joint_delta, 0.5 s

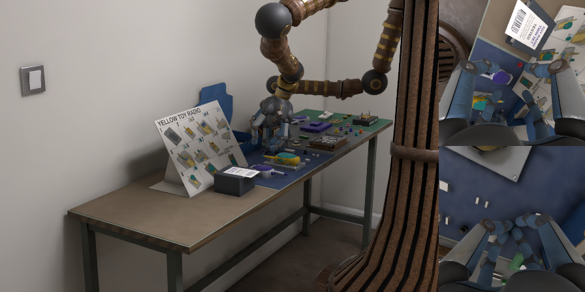R joints -24 8 -3 85 4 -96 48, 528 2 23, -6 3 -100, 93 -35 -7, 5, tips 0 -12 178, 25 0 178, 0 13 180, -25 0 179. L joints 79 79 -147 136 14 -69 -20, 391 353 168, 33 12 -94, 22 96 20, 80, tips 0 50 179, 50 0 179, 0 -50 179, -50 0 179. Torso joints 565. Base. Camera -689 2228 783, 54 -79 -28, -83 -56 -1

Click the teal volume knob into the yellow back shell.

R523554532415581452495499t500499501i500500500m499499498r500500500 L500500500501500500500499t500499500i500500500m500500500r500500500
